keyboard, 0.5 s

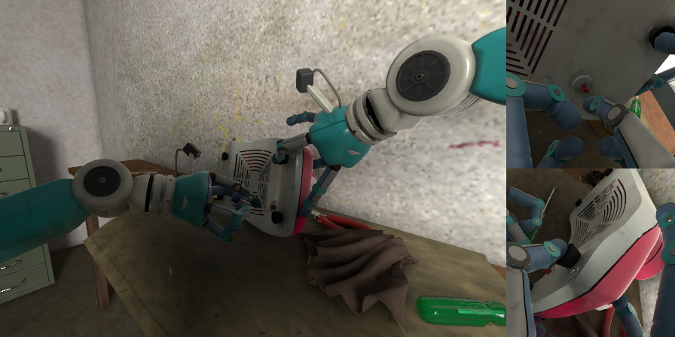R 72 74 399, -47 50 73, 88 21 43, 57, tips 0 -36 123, 75 0 122, 0 34 123, -84 0 118. L 0 142 385, 95 19 26, 20 -98 1, 6, tips 0 0 123, 19 0 91, 0 -19 91, -19 0 91. Head 44 12. Camera 234, 0 21 98, 100 0 0

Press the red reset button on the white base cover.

R> x14 L> d9 f6 w1
